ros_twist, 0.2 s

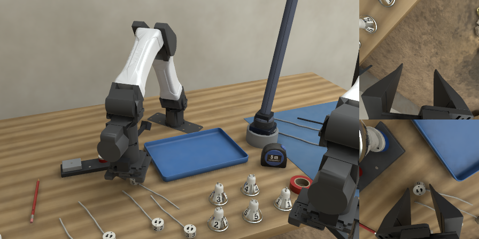R 396 -205 18, -1 0 -100, -43 90 1, 48. L 398 294 111, -2 0 -100, -6 100 1, 75. Camera 1015 349 643, -73 -48 -48, -55 83 0

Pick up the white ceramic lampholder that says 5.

right_twist: {linear: {x: 0.004, y: 0.001, z: -0.011}, angular: {x: 0.00, y: -0.01, z: -0.01}}
right_gripper: {position: 0.048}
left_twist: {linear: {x: 0.000, y: 0.000, z: 0.000}, angular: {x: 0.00, y: 0.00, z: 0.00}}
left_gripper: {position: 0.075}
